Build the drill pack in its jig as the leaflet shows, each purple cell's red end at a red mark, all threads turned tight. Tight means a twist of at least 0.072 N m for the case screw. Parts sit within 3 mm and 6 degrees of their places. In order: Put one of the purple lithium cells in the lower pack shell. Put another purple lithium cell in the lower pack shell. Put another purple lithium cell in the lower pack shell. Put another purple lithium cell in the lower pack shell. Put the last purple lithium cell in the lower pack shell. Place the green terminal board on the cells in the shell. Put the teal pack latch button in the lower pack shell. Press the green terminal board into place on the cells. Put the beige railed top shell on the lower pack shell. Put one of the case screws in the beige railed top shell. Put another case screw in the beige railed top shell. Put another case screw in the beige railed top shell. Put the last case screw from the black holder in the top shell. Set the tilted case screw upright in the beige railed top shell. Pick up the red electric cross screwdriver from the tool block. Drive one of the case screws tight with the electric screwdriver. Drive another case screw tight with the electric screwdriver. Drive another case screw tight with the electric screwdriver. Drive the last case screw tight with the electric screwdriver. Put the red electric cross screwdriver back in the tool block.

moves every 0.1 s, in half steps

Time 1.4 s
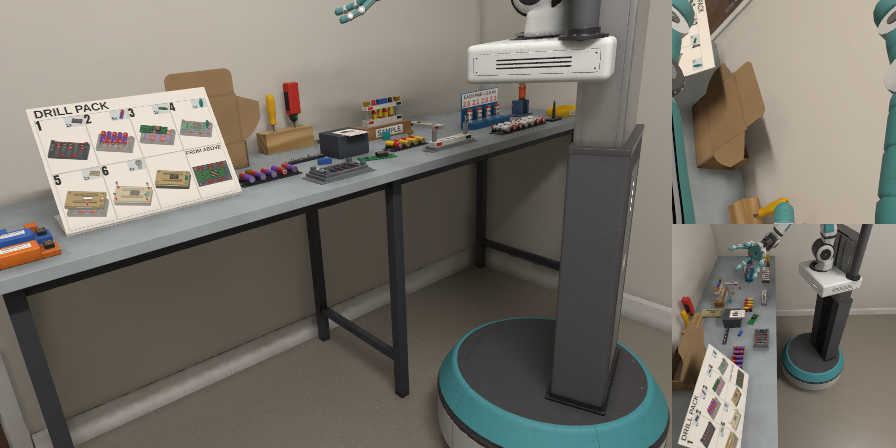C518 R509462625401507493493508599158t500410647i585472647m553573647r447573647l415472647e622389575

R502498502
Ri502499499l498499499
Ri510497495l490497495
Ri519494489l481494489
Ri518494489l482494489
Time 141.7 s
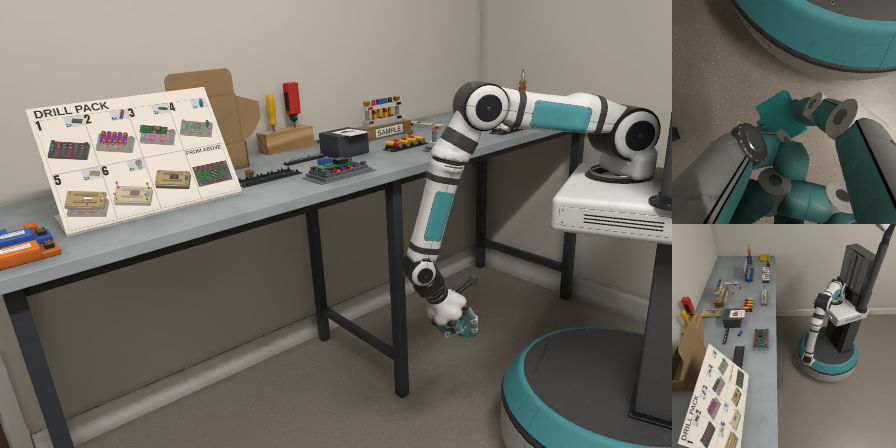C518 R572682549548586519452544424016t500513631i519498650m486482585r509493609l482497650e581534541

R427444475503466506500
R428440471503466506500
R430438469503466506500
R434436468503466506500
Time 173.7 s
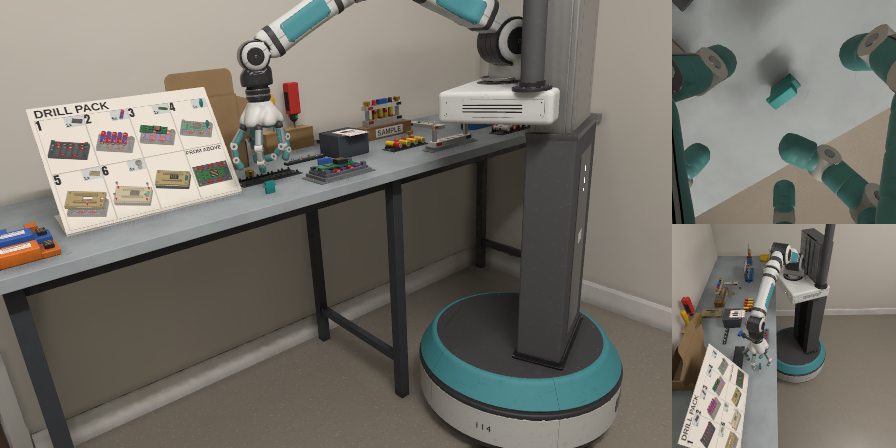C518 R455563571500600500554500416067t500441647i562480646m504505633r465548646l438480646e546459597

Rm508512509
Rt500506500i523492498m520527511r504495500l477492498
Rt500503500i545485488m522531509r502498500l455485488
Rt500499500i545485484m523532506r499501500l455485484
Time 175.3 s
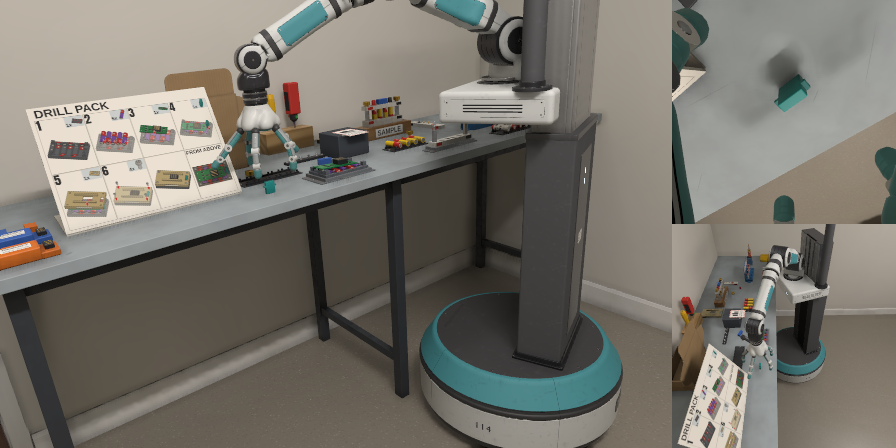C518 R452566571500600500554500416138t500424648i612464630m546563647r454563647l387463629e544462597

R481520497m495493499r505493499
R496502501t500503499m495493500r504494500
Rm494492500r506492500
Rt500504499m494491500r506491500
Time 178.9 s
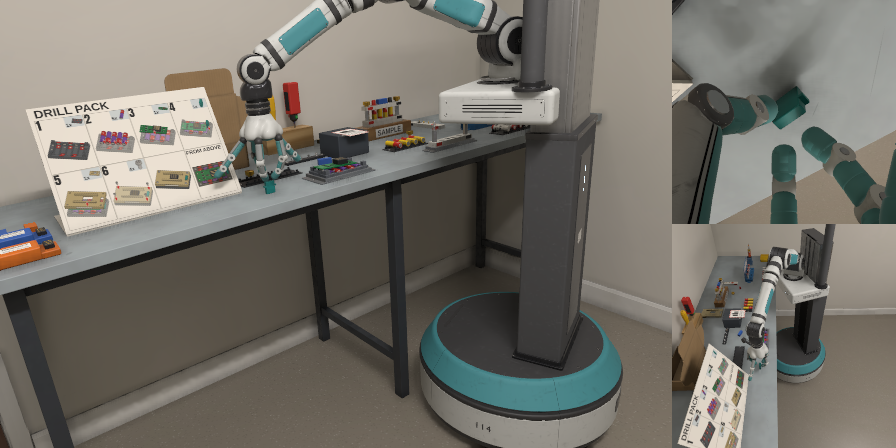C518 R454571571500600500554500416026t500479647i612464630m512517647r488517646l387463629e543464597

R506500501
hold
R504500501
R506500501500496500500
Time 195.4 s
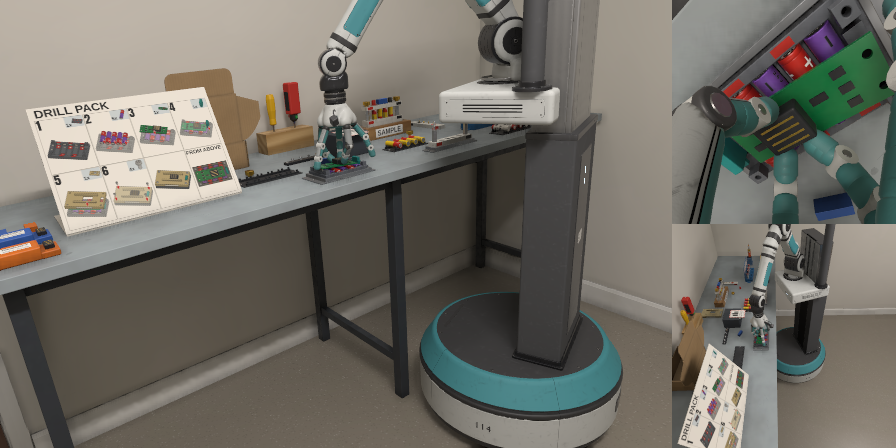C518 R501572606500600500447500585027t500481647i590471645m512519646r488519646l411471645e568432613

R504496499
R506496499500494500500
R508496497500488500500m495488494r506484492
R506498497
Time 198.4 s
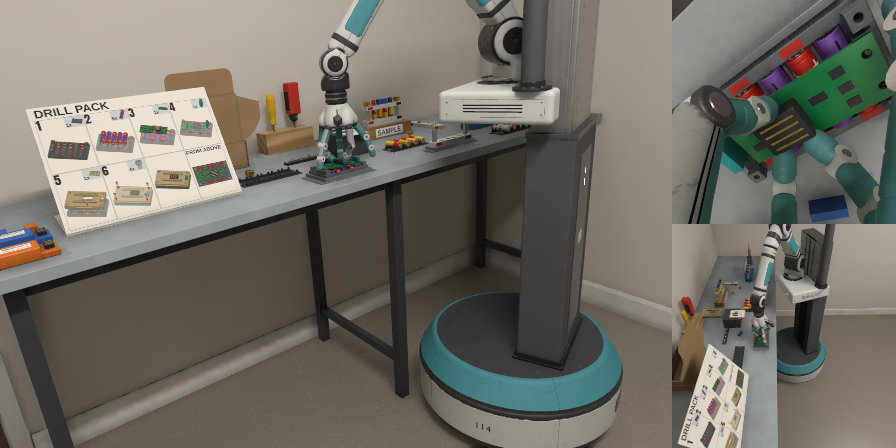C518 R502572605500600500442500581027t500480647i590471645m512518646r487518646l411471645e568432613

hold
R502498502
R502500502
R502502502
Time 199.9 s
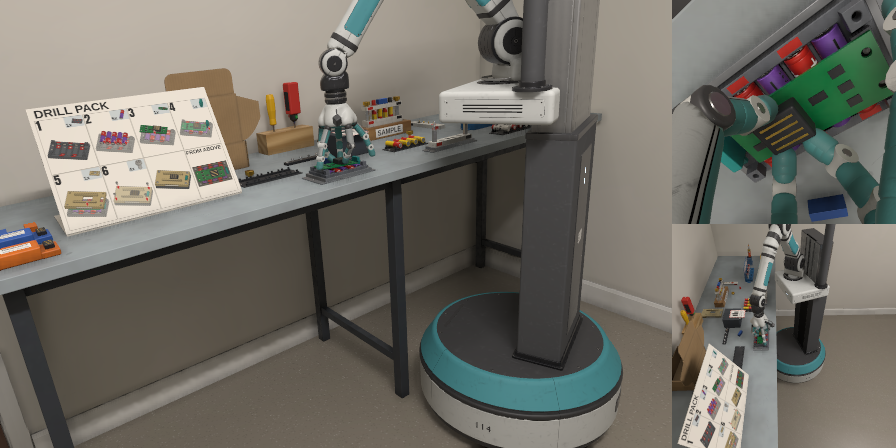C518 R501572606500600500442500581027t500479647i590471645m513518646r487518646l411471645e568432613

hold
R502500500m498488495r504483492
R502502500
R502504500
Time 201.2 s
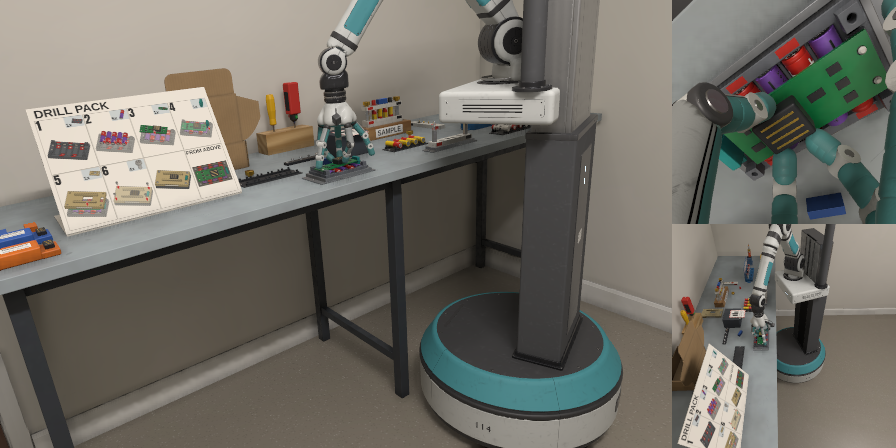C518 R501571605500600500442500581032t500477647i590471645m514520646r486520646l411471645e568432613

R504456499t500494499i509497495m503504500r496504500l491497496
R504468499i513496492m503503500r497503500l487496493
Rt500498500i513495492m501502500r499501500l484495490
Ri512496491m500499500l488496491
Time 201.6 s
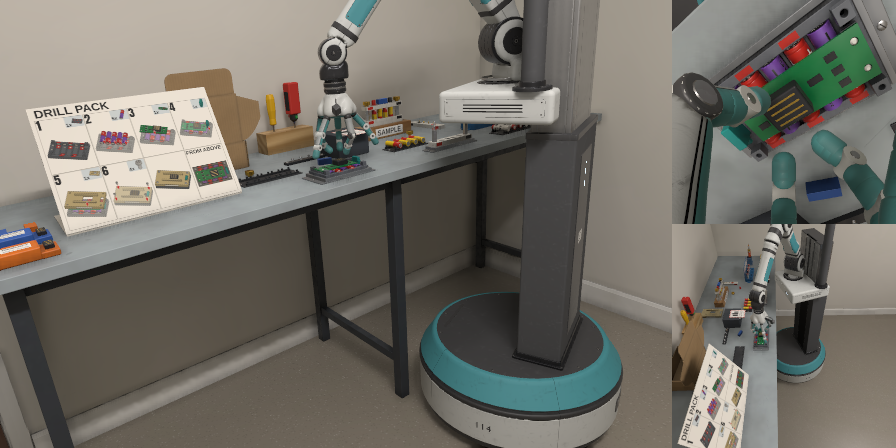C518 R502566605500600500442500581040t500472647i602467638m516523646r484522646l397467637e572429613

Ri511496491l489496491
Ri509497493m500499500l492497494
hold
R499488516501498504500t500504500i503499497m498498500r502498500
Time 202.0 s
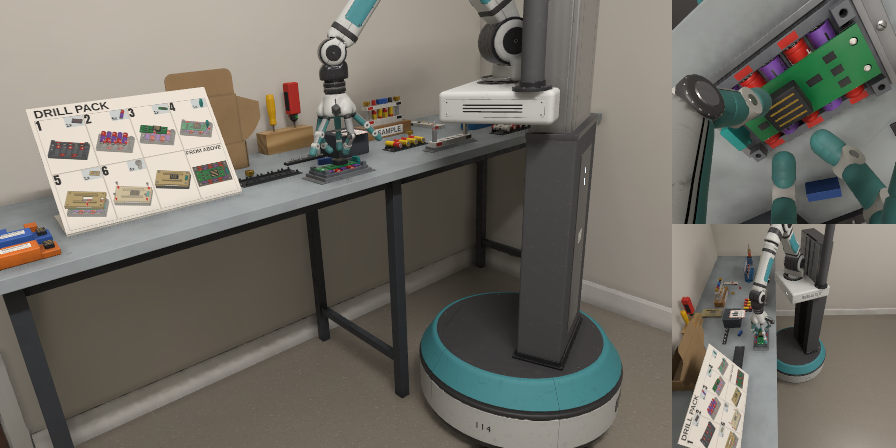C518 R501565606500600500442500581038t500473647i612464630m516522646r484522646l388464630e572430613

R491474546502496510500t500505500m497497500r503497500l499500499
R487464571503494520500t500505500m497497500r503497500
R487464581505490530500t500505500m497496500r503496500
R484472588508486525500t500504500m497496500r502496500
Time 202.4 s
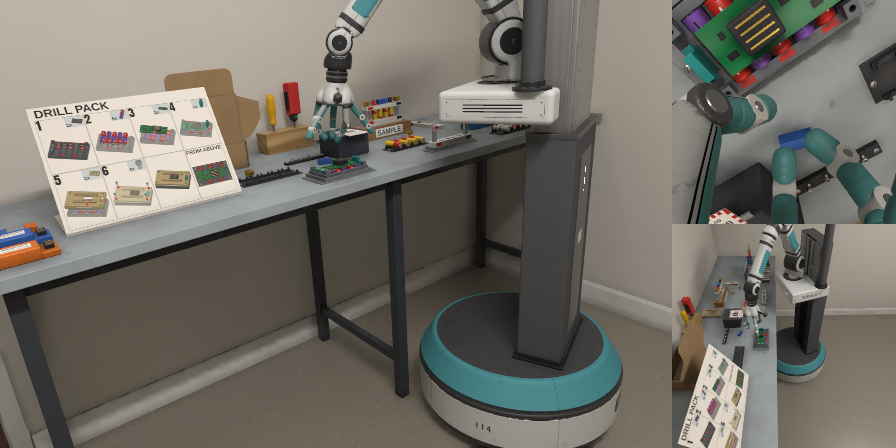C518 R497558621483599502438488577028t500479647i612463629m513518646r487518646l387464629e579425619

R481484594511482508500t500502499m500499500r500499500
R477496593511482490500t500507497i499500502m497495498r503495498l503501502
R478502587508484476500t500501500i501500500m499499500r501498500l500499500
R481504572507486466500t500505498i498501502m497496498r503496498l501500501
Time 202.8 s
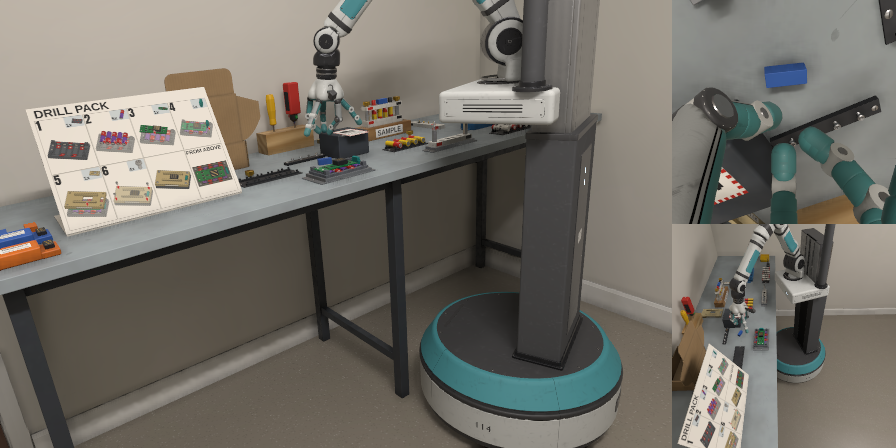C518 R492558641493600507427490567020t500483645i613463629m511515646r489515646l388464630e575428625

R486506553502490459500t500508496i494502505m495493496r505493496l503501503
R488508540499496458500t500498501i499500500m500500501r500501501l499500500
R490510536497498458500i504499496
R489512542497500458500i508497492m503504503r497504503
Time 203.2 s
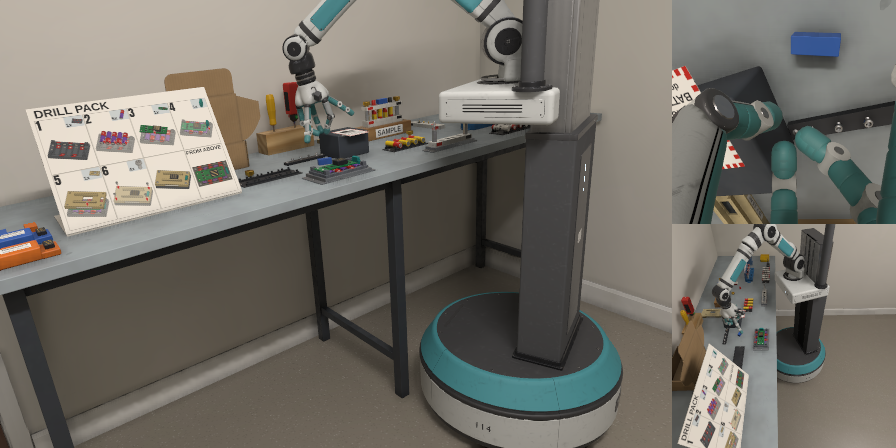C518 R489560650525597506425515564018t500483646i608465634m510514646r490514646l388464630e559440630

R487516555495502458500
R489514546495502468500i504499496
R498506523i504499496
hold
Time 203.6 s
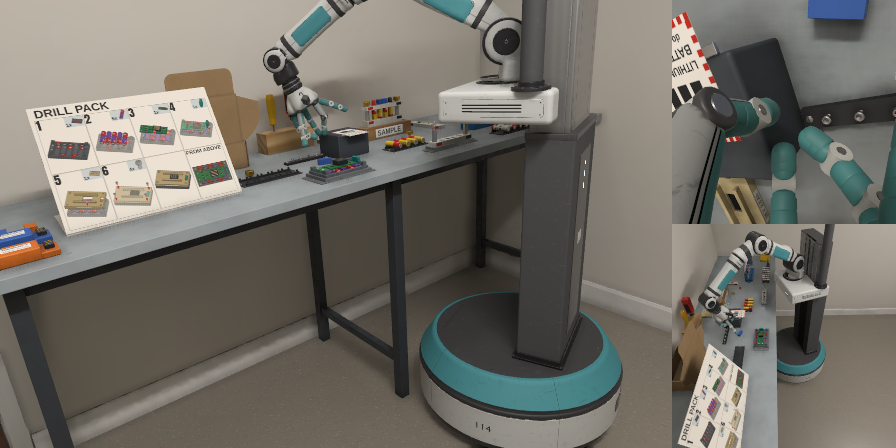C518 R487562658542591503430530565021t500481647i609465633m511515647r489515647l387463629e547455636

Ri504499496
hold
hold
hold
R500500500
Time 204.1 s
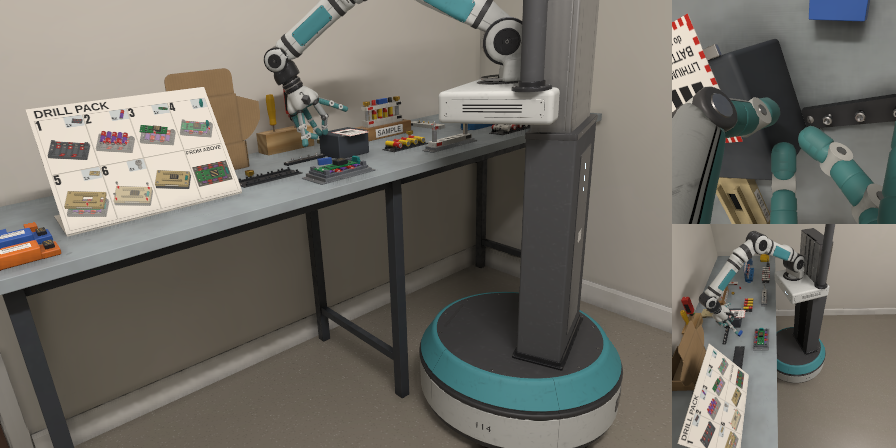C518 R487562658542591504430530565021t500481647i609465633m511515647r489515647l387463629e547454635

hold
hold
hold
R504514499
R504530501
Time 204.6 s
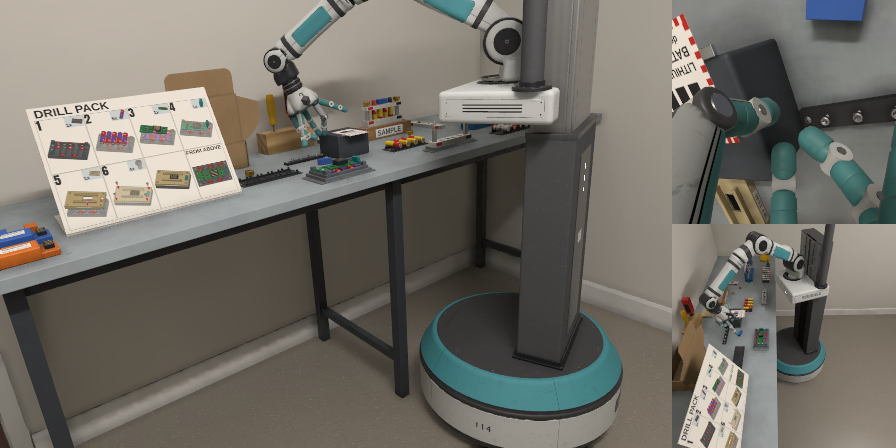C518 R487564658542591504430530565021t500481647i609465633m511515647r489515647l387463629e547455635

R506534501
R509526503
R513512506
R515502508
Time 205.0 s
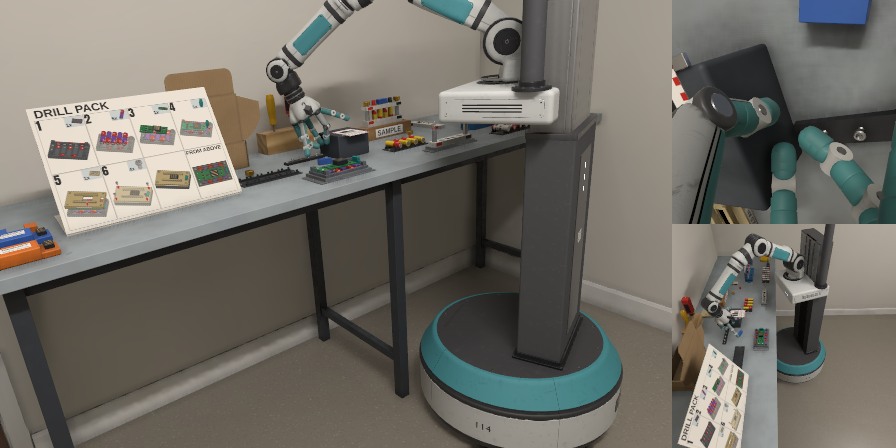C518 R488570658542591504430530565021t500481647i609465633m511515647r489515647l387463629e546457636

R519498505
R523498502
R525500502
R529502503t500499500r496498500
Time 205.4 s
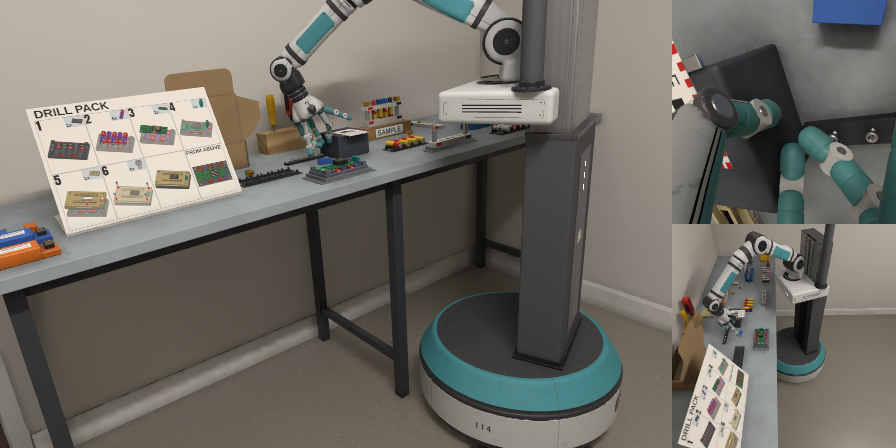C518 R491570659541591504429529564021t500483646i609465633m511515647r494520646l387463629e547455636

R532502507r493495500
R535500506t500496502r491493500
R536500508t500494503r490492501
R536500508t500494503r488492501
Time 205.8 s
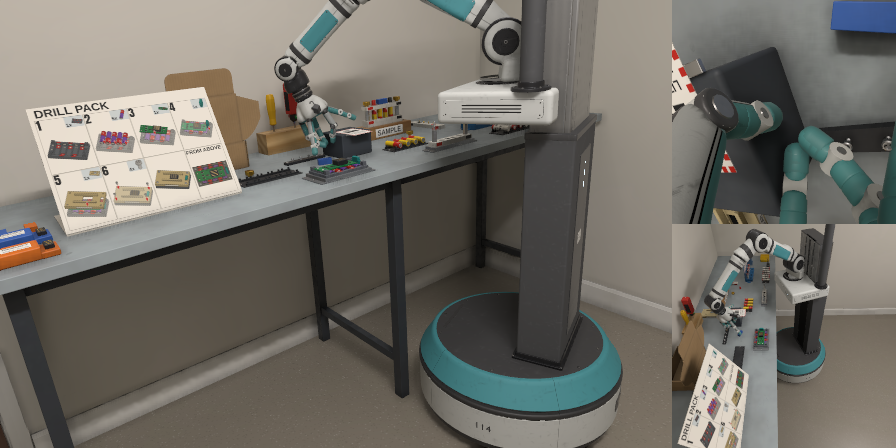C518 R494570659541591504429529564021t500484645i609465633m511515647r497520646l387463629e549452636

R538502508t500494503r486491501
R537502506t500493503r485491501
R531502505r484490501
Rt500493503r483490501
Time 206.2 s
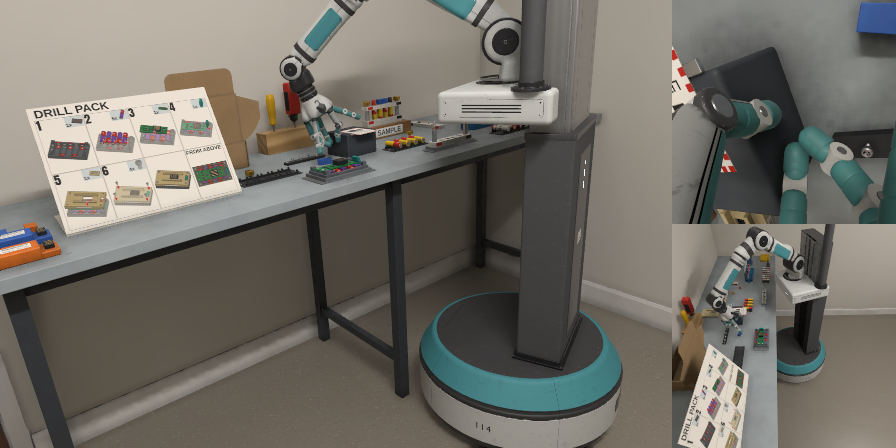C518 R497570660541591504428529564021t500483646i609465633m511515647r497520646l387463629e551450636

Rt500493503r482489500
Rr481489500
hold
Rt500501500r484491500
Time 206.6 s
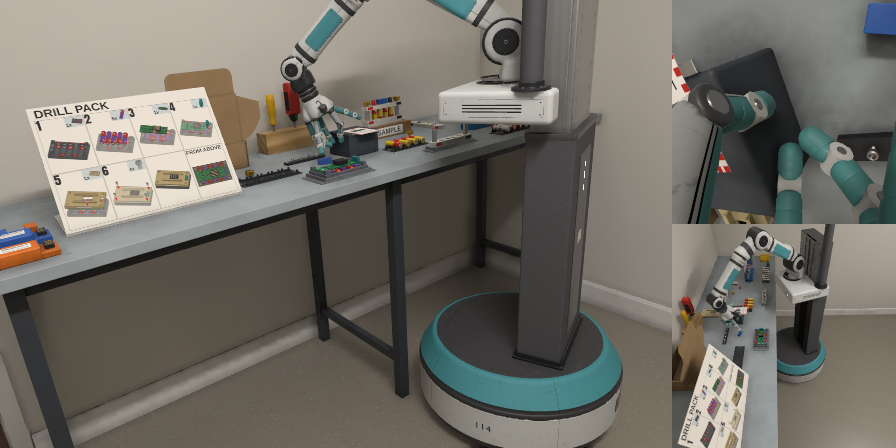C518 R498570660541591504429529563025t500476649i609465633m511515647r492518647l387463629e551450637

Rt500504498r484490499
Rr484489499
R514496502t500503499
R518496501
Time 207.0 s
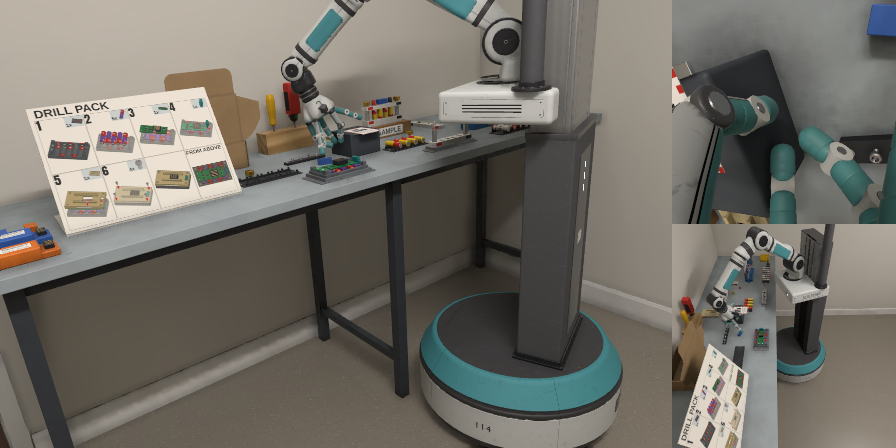C518 R499570660542591504429530564024t500480647i609465633m511515647r487516647l387463629e551450637

R522496500t500501500r488490498
R522496500
R518498499r489488497
R514498500r490488497
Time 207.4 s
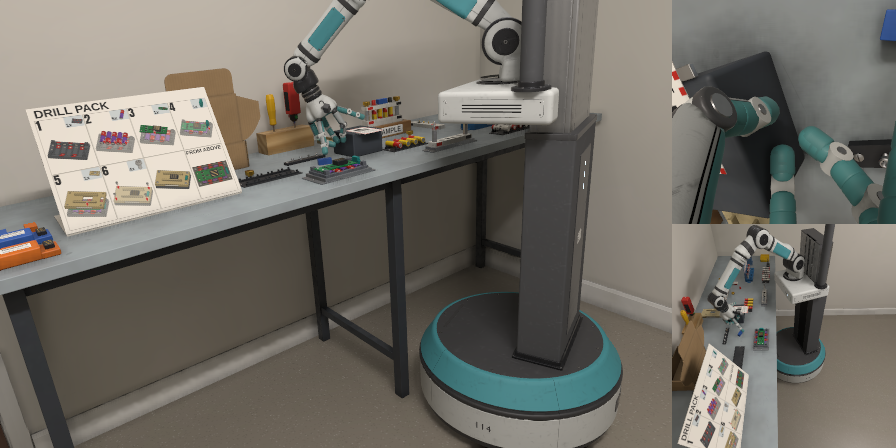C518 R501570660541591504429530563024t500481647i609465633m511515647r486517647l387463629e552449637

hold
Rr492489498
R508498501r492489498
R501498496r493490498
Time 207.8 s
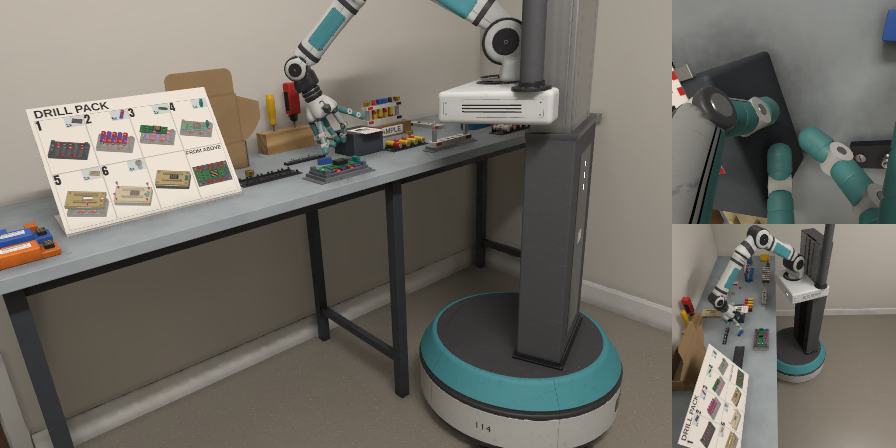C518 R501570660542591504429530564023t500481647i609465633m511515647r485513647l387463629e552449637

R492498491
R486498488r493492498
R484490490r499498499
R493460493r505505501
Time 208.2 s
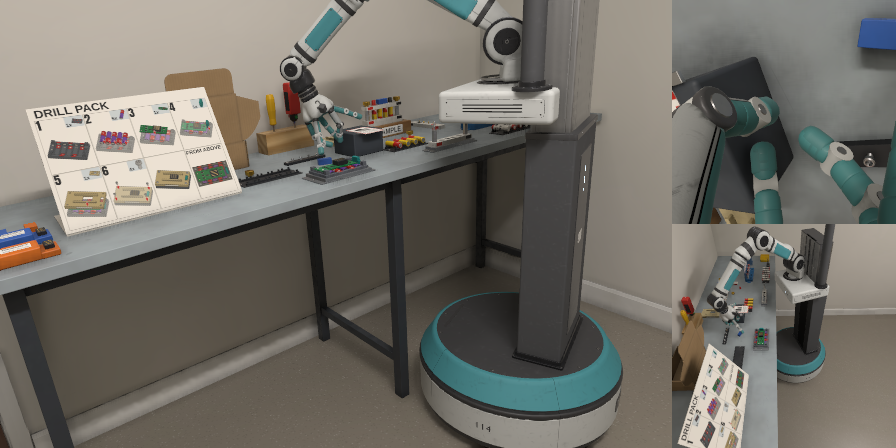C518 R498568657542591504430530565024t500481647i609465633m511515647r479505645l387463629e551450636

R499440496500500500500r508508502
R504456497r506507501
Rr506506501
R502498502
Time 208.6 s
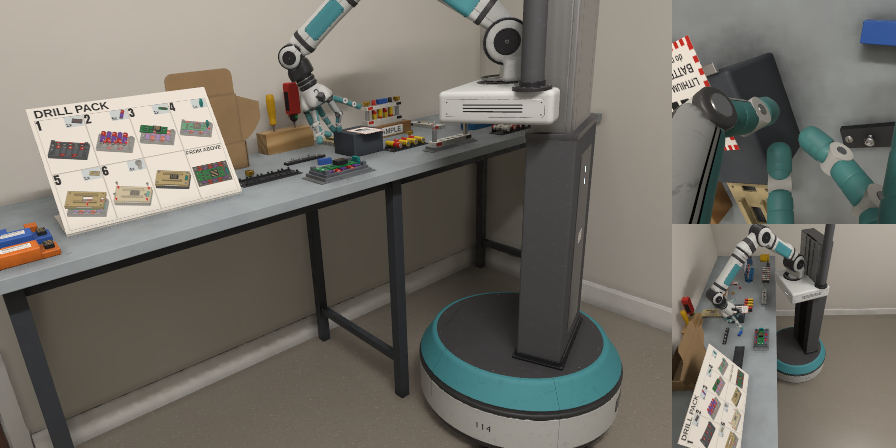C518 R498561657542591504430530564022t500481647i609465632m511515647r487514647l387463629e554446634

hold
R502490502500502502500t500498500m501502500r500502500
R504462501506510513500t500495500m503505500r497504500
R509440507510518525500t500492500m505507500r495507500
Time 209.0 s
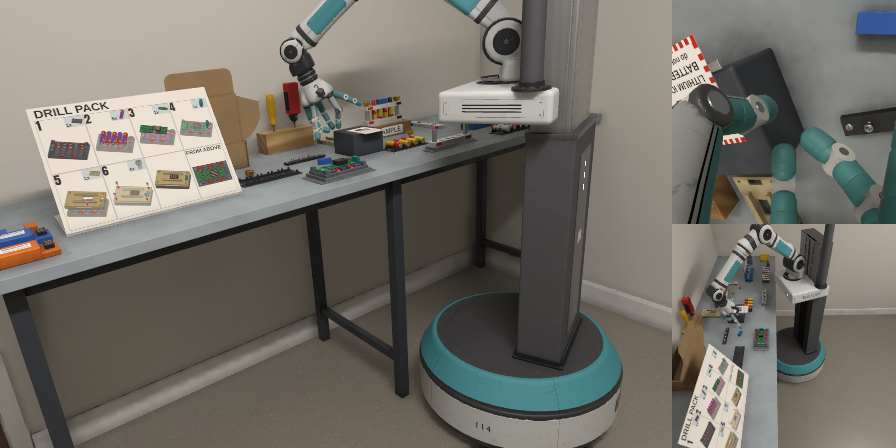C518 R498556657536593505431523569027t500478647i609465632m513517646r488517647l387463629e557443634

R520444523512526535500t500490500m506509500r493509500
R527464542513534542500t500489500m507510500r493510500
R529484552512536547500t500488500m507510500r493510500
R531494554512538547500t500489500m507509500r493510500
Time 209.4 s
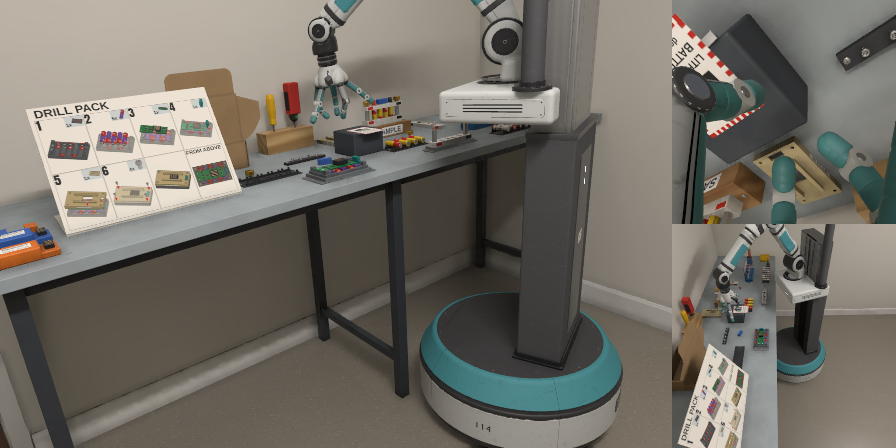C518 R502550667506600507448497585053t500465647i609465632m520528646r480528647l387463629e575429634

R534498559511546545500r495507500
R533498568509556541500m503504500
R529498578503564534500
R520498588498568525500
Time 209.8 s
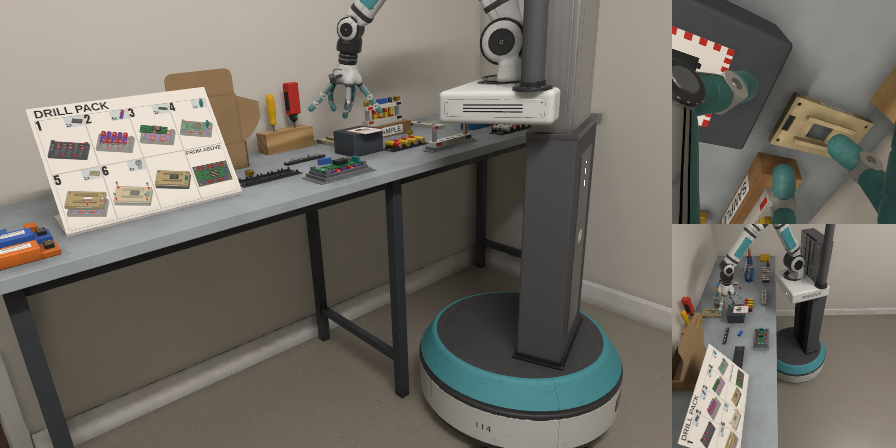C518 R507550683482597515494484599066t500459647i609465632m524533646r476533647l387463629e587424635

R507498594493570519500
R493498596490572516500
R481498598487570506500
R471502598481568497500
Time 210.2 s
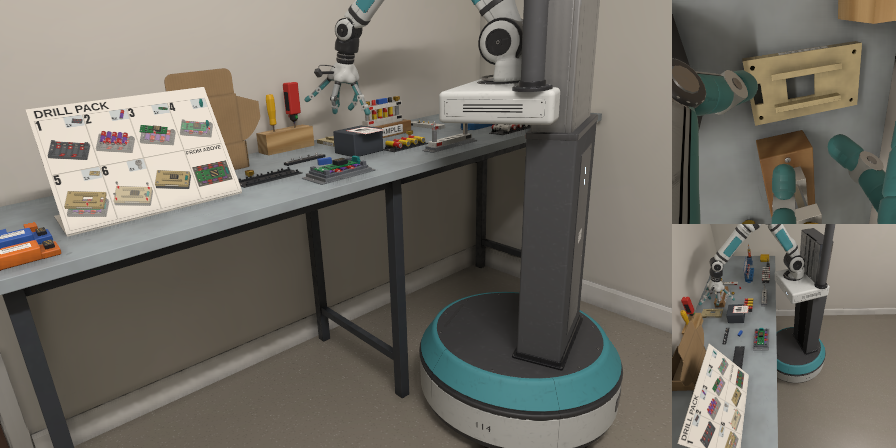C518 R504550705483597515547494588066t500459647i609465633m524533647r476533647l387463629e583428644

R470518588476560488500
R473536573475552482500
R485564545479544485500
R497584517486536490500
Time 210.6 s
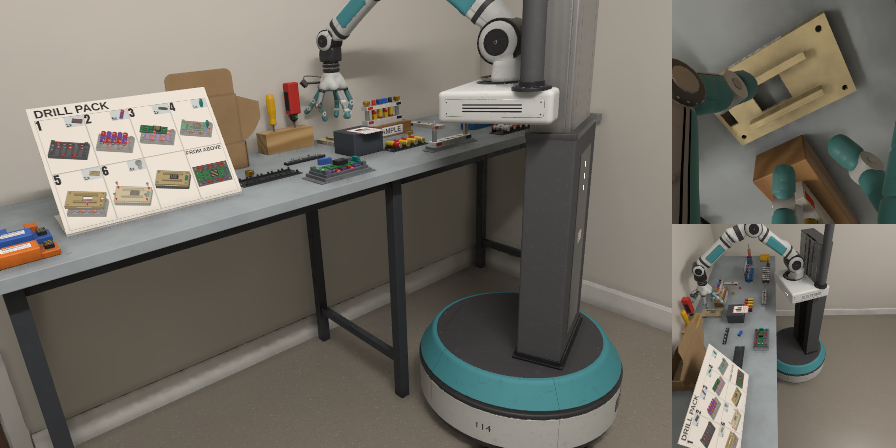C518 R499561718499600501577500564066t500459647i609465632m524533647r476533647l387463629e569444660

R502560502495522495500
hold
R502498498
hold
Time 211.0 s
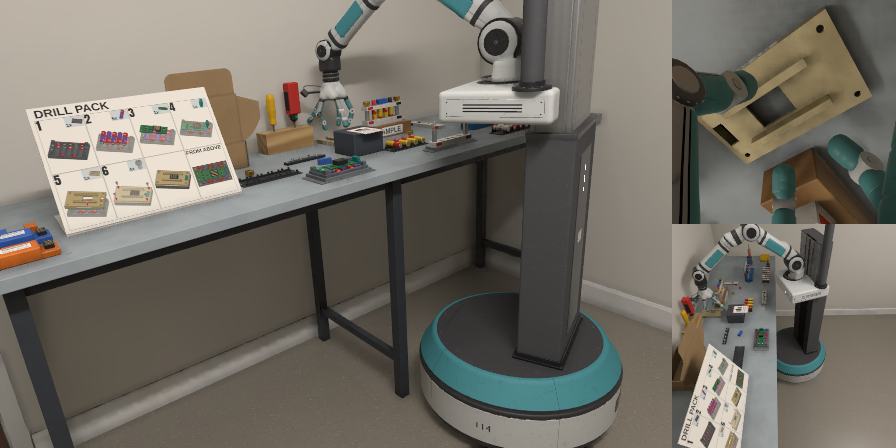C518 R499567717500600500581500559066t500459647i609465632m524533647r476533647l387463629e565449663

R502502500
R506524501
R510546500500502500500
R508546499
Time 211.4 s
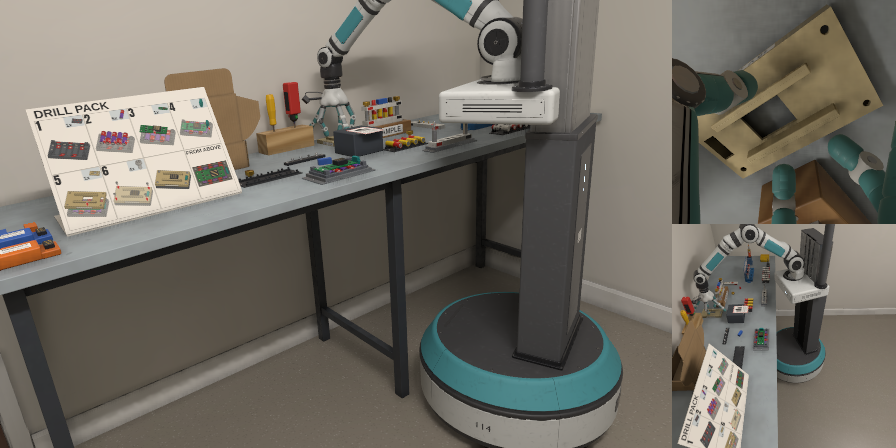C518 R500574717501600500581499558066t500459647i609465633m524533647r476533647l387463629e564451664

R504530499
R502512500500500502500
hold
hold
R502500500
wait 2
